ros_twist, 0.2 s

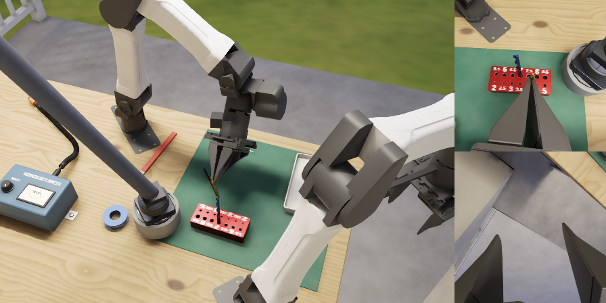R 395 -296 116, 0 2 -100, 1 100 2, 75. L 121 -46 118, -54 -52 -67, -59 79 -14, 3. Camera -107 -538 819, 31 58 -75, 88 -48 -2

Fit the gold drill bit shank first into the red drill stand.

right_twist: {linear: {x: 0.000, y: 0.000, z: 0.000}, angular: {x: 0.00, y: 0.00, z: 0.00}}
right_gripper: {position: 0.075}
left_twist: {linear: {x: 0.003, y: -0.005, z: -0.021}, angular: {x: -0.09, y: 0.36, z: 0.13}}
left_gripper: {position: 0.000}
